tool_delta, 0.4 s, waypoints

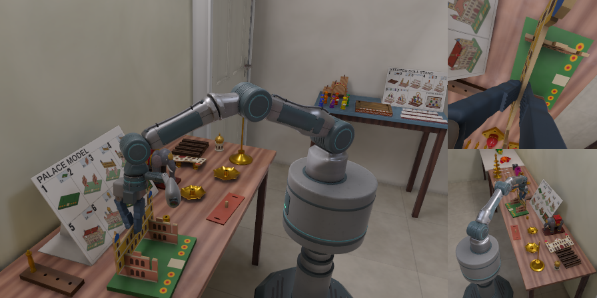R -242 651 814, -4 99 -14, 98 0 -22, 5. Base. Camera 778, 1 43 90, 100 -3 0

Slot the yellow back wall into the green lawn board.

R501501511500500500495 B500500500
